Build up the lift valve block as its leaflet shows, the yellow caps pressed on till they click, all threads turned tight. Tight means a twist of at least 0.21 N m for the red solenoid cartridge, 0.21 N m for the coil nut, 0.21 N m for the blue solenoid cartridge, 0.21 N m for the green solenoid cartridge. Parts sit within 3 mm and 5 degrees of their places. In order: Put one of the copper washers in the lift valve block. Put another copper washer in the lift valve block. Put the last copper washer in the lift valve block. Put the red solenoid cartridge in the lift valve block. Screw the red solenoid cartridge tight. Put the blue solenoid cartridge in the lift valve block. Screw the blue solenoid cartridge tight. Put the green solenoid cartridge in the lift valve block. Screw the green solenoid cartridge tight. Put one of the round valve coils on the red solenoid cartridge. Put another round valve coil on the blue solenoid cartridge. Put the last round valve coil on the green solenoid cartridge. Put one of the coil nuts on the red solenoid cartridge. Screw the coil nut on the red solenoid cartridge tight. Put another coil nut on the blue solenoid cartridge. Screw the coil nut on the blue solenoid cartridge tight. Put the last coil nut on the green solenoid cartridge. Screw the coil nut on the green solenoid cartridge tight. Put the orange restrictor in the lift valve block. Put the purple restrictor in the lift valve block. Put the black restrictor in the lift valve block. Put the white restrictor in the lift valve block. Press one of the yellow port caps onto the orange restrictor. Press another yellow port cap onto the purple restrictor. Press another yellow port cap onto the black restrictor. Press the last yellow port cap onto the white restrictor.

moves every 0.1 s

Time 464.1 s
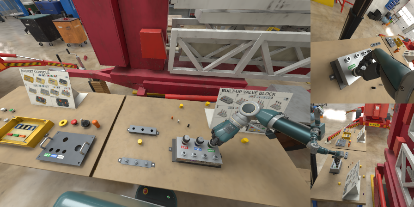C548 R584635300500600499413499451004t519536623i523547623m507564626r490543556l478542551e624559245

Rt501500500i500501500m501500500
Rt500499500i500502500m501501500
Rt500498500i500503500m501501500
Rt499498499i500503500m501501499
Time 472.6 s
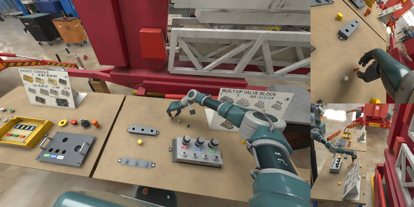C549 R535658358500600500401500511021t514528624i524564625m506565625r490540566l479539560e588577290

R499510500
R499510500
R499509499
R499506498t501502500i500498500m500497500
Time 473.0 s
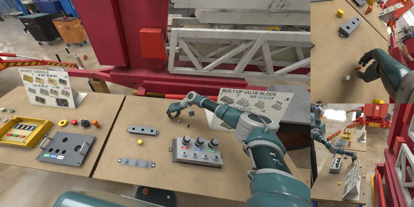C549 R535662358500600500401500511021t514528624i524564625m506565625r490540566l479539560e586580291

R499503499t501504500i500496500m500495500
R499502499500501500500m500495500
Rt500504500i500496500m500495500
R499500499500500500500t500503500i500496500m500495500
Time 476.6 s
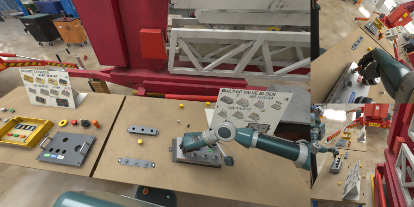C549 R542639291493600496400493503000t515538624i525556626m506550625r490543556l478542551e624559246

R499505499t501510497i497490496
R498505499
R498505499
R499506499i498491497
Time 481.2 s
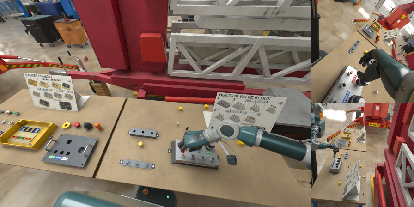C549 R542635291493600496400493503023t515528624i523566625m506566625r490540566l479540559e624557245

B500496503
B500491507
B501485511
B501480515
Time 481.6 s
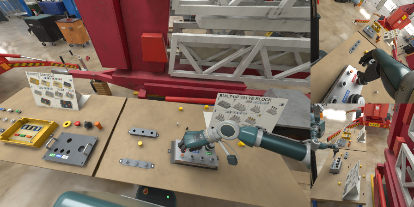C549 R542635291493600496400493503023t515528624i523566625m506566625r490540566l479540559e625557244

B502476518
B502472522
B502469525
B502465528
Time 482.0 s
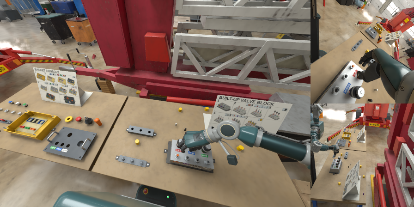C549 R542635291493600496400493503023t515528624i523566625m506566625r490540566l479540559e624557244

B503461530
B504458533
B504456535
B504454537
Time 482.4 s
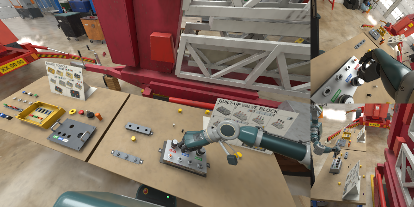C548 R542635291493600496400493503023t515528624i523566625m506566625r490540566l479540559e624557245

B504452538
B504450539
B504449539
B504449540
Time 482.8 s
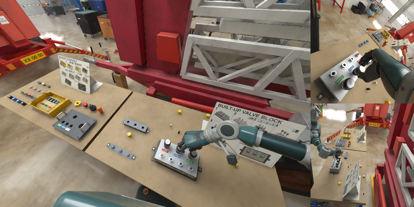C548 R542635291493600496400493503023t515528624i523566625m506566625r490540566l479540559e624557245

B504450540
B504450539
B504451538
B504453537
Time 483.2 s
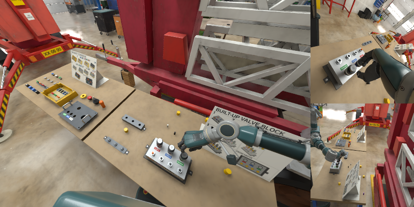C548 R542635291493600496400493503023t515528624i523566625m506566625r490540566l479540559e624557245

B503455536
B503457534
B503459532
B503462529
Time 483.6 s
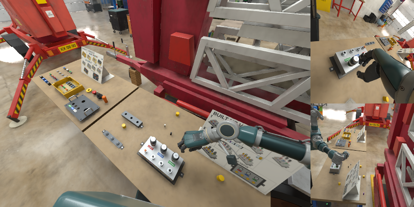C548 R542635291493600496400493503023t515528624i523566625m506566625r490540566l479540559e624557245

B502466527
B502470524
B502474520
B502479517
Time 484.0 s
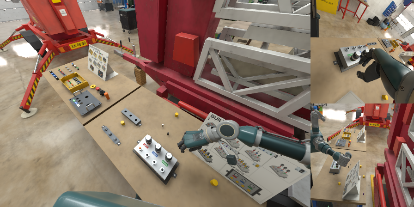C549 R541635291493600496400493503023t515528624i523566625m506566625r490540566l479540559e624557245

B501484513
B500488510
B500492506
hold
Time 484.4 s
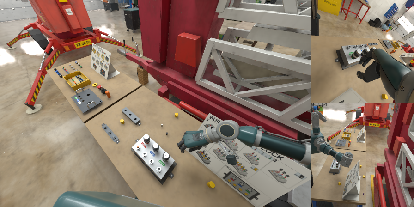C549 R541635291493600496400493503023t515528624i523566625m506566625r490540566l479540559e624557245

hold
hold
hold
hold
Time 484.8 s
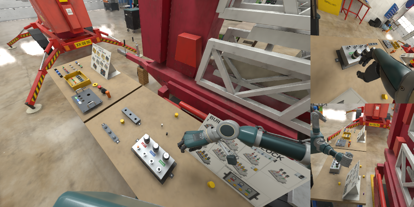C549 R542635291493600496400493503023t515528624i523566625m506566625r490540566l479540559e624557245

R500498499500501499500
R505490502502506496500t500502500i500499500m500499500
R512479506504511493500t500507499i500497499m500497499r500500498l500500499
R522466509503519494500t500501500i500499500m500499500r499500500l500499500
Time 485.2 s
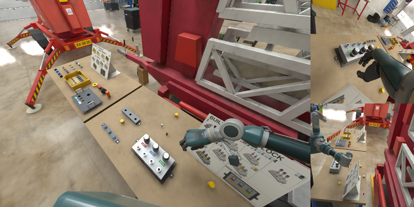C549 R545631292498600499401498511019t515530624i523565625m506565625r490540565l479540559e625555240

R531457512501526497500t500498500r500500501
R537454514500531500500r500500501
R541456516499535500500
R544464516499539500500
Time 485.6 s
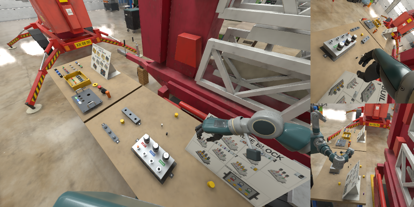C548 R561612299500600500415500553021t515529624i524565625m506564625r490540566l479539559e627551222

R545473515500543500500
R546480513500544500500
R545485511500544500500
R544488510500544500500
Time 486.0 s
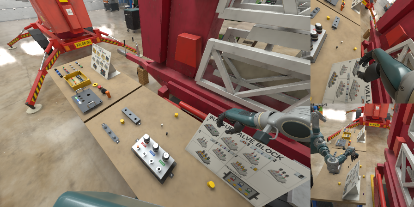C548 R581603305499600500464500593021t515529624i524565625m506564625r490540566l479539559e625552209

R543491509500544500500
R542493508500544499500
R541494506500545499500
R540496503500545499500
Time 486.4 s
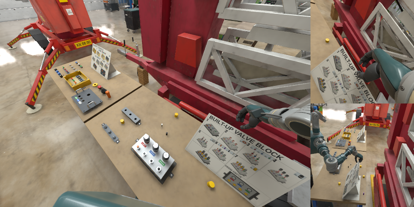C548 R600599309499600500530500596021t515529624i524565625m506564625r490540566l479539559e625552209

R540499500500544500500
R541501498500544500500
R542504496499544499500
R542508494499544499500
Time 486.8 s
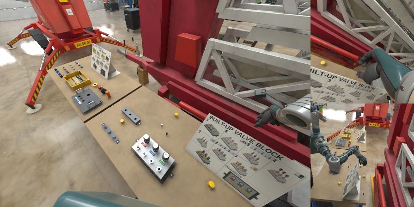C548 R619599308499600501582500557021t515529624i524565625m506564625r490540566l479539559e626551215

R542511493499544500500
R541513490499545500500
R538515487499545500500
R533517484499544500500
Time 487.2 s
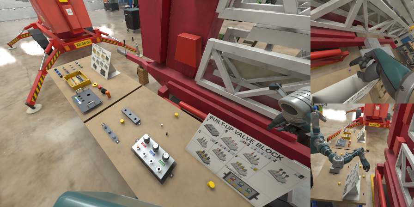C549 R637604304500600501600501494021t515529624i524565625m506564625r490540566l479539559e627552223

R528518482499544500500
R525521480499544500500
R523525479499544500500
R518533483499542500500
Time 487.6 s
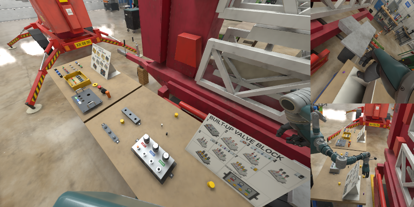C549 R649613296500600500575500434021t515529624i524565625m506564625r490540566l479539559e626554231

R512542488500539500500
R505545494500529500500e497500527
R500542498500517500500e496496526
R499532499501510500500
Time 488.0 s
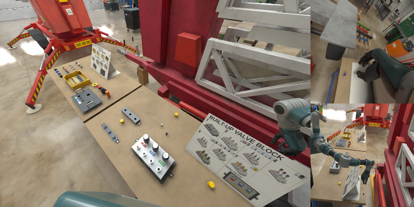C549 R653632293500600500540500408021t515529624i524565625m506564625r490540566l479539559e624555241

R498524498500505500500
R499512499
R499503499
hold
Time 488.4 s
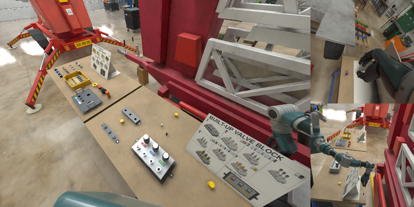C549 R653639293500600500536500407021t515529624i524565625m506564625r490540566l479539559e624557244

hold
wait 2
R498499500
hold
hold
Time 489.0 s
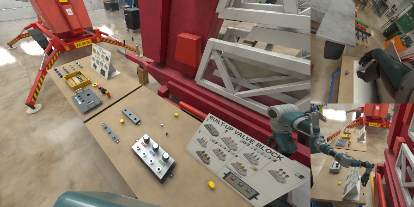C549 R653639293500600500536500407021t515529624i524565625m506564625r490540566l479539559e624557244

hold
hold
Re499492504
Re499488508
Re499488509
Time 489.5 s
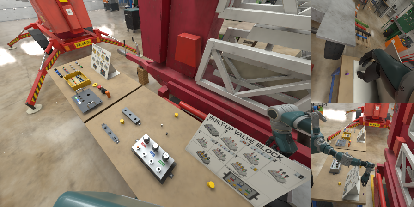C549 R653639293500600500536500407021t515529624i524565625m506564625r490540566l479539559e624554245

Re499489508
R499498499
hold
hold
hold
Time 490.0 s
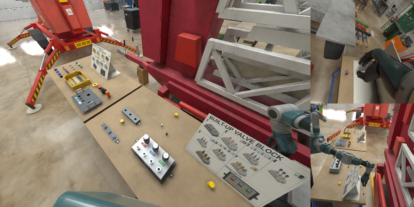C549 R653639293500600500536500407021t515529624i524565625m506564625r490540566l479539559e623551247

hold
hold
R498506499
R498516499
R497526500
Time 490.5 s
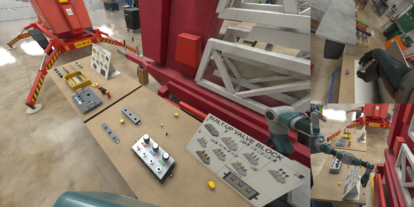C549 R653644293500600500536500407021t515529624i524565625m506564625r490540566l479539559e623553248

R497532500e495519511
R496536500
R496538499
R496533500
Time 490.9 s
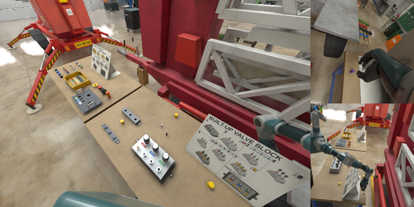C549 R652661293500600500536500407021t515529624i524565625m506564625r490540566l479539559e620562254

R497526500
R498518500
R498512499
R498505499
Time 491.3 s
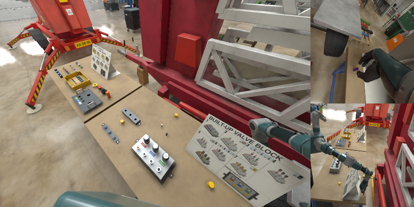C549 R651668293500600500536500407021t515529624i524565625m506564625r490540566l479539559e618567257

hold
hold
R499503499
R500507499
R500510500
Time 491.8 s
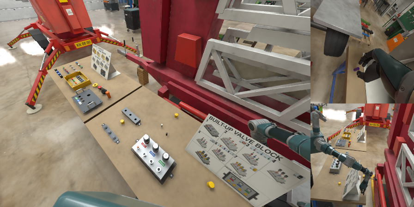C549 R652670293500600500536500407021t515529624i524565625m506564625r490540566l479539559e617569258

R499510499
R498508499
R498505499t500502500i500497500m500497500
R499503499t500504500i500495500m500495500
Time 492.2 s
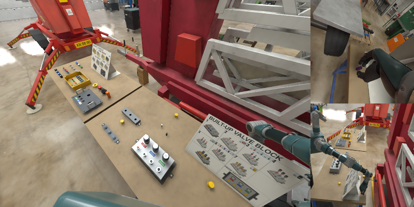C549 R652674293500600500536500407020t515529624i524564625m506564625r490540566l479539559e616572260

R499501499i500495500
Rt500503501i500495500m500495500
Rt500503501i500495500m500495500
Rt500504500i500495500m500495500
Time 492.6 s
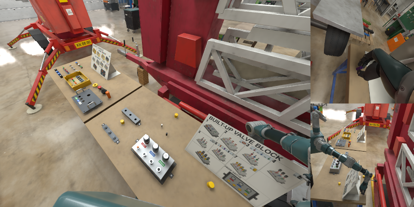C549 R652674293500600500536500407009t515533625i524557626m506557625r490540566l479539559e616572260

Rt500506500i500495500m500495500
Rt499501500i500494500m500495500
Rt500506498i499498498m500498498
Rt501511496i499496497m500497497r500500497l500501498
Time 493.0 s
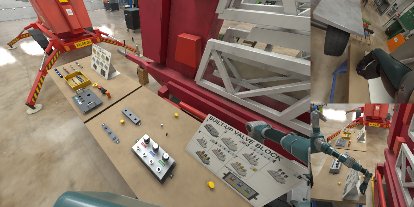C549 R652674294500600500536500407005t515534625i524553626m506554626r490540566l479539559e616572260

R499498499t501516494i499496497m500496496l501500497
R499494499t501513496r500500497l501501497
R499485499i498494498m500493497r500500497l501501498e504489498
R498474499r500500497l501500498
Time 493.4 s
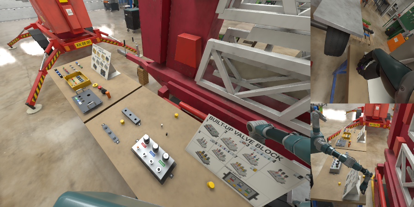C549 R652671294500600500536500407003t516537624i524554625m506555625r490540562l479540556e617569259

R499458498r500500497l500500498
R499445498
R499439498500498501500r500501497l500500498
R499437498500496501500
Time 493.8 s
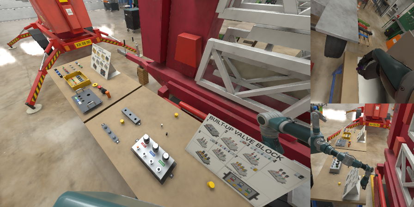C549 R652650294500600501537501407003t516537624i524554625m507555625r490540559l479540554e622557250

R499436498500493500500r500501498l500501498
R498437500500490499500
R495439503499482499500e503481479
R491442507499473500500r499501499l500501499e502482480
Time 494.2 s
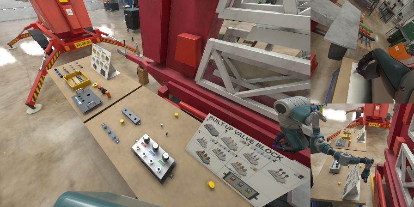C549 R651623294500600501552501415003t516537624i524554625m507555625r490541557l478541552e625549238

R486451512499465500500
R482461517500460499500
R480469520500458499500r500502499
R478475521500458499500
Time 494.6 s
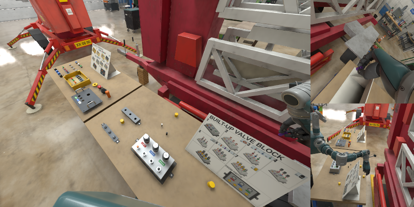C548 R645605301499600501590501456003t516537624i524554625m507555625r490542556l478542551e626545230

R474479519500458499500
R468481517500458499500
R461482515500459499500
R456484513500459500500e500501484
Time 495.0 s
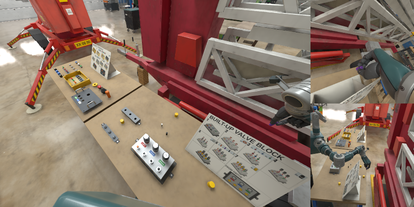C548 R632596309500600500599500517003t516537624i524554625m507555625r490543556l478542551e626546224

R451486510500458500500
R448489509501458500500
R446493509501458500500
R445497509500458500500
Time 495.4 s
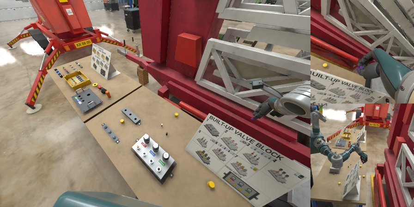C548 R611592314500600500570499572003t516537624i524554625m507555625r490543556l478542551e626548220

R444500509500458500500
R443503509500458501500
R441505509500458501500
R439507508500459501500e500491517
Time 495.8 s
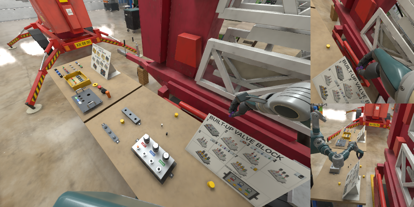C548 R587593318501600500514500599003t516537624i524554625m507555625r490543556l478542551e627547224

R437509506500460501500e499488524
R437510503500462500500e497487530
R437512499500464500500
R437512496500467501500
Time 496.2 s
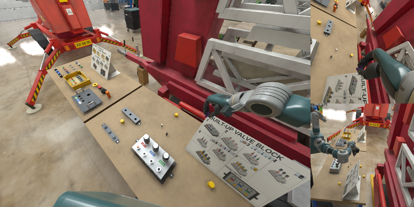C549 R560598320501600501458500591003t516537624i524554625m507555625r490543556l478542551e625541237

R437513492500470501500
R438514488499472501500e488493542
R439516485499475501500e484494544
R440517483499477501500e481497545
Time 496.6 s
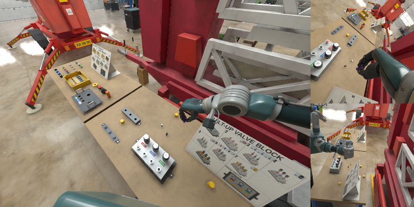C549 R535603315500600501424500565003t516537624i524554625m507555625r490543556l478542551e620538256

R441518481500478500500e478501546
R442519480500480500500e473504548
R444522478500483500500e469508547
R446525476500486501500
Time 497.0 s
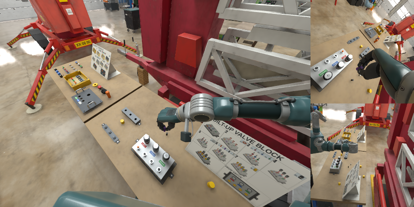C549 R510612307501600501408500540003t516537624i524554625m507555625r490543556l478542551e608539277

R450530474499490501500
R455534473500494501500
R462541474
R469545476
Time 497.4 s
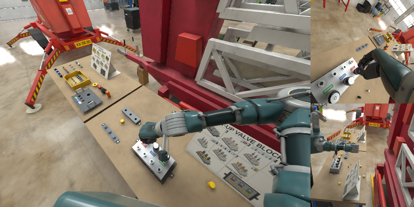C549 R492626296500600500405500530003t516537624i524554625m507555625r490543556l478542551e594554292

R480546484
R490543492500500500500
R497534497
R499524499e498515497
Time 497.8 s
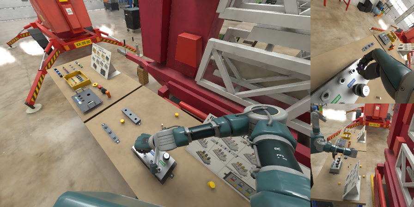C549 R486644292500600500405500530003t516537624i524554625m507555625r490543556l478542551e588572293

R499513500
hold
hold
hold
R500500499501500500500
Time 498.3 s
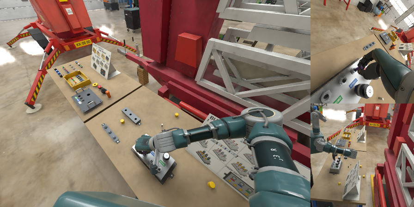C549 R486647292500600500405500530003t516537624i524554625m507555625r490543556l478542551e588573292

R501501497503500501500
R502502496505500503500
R501503497
R499505498
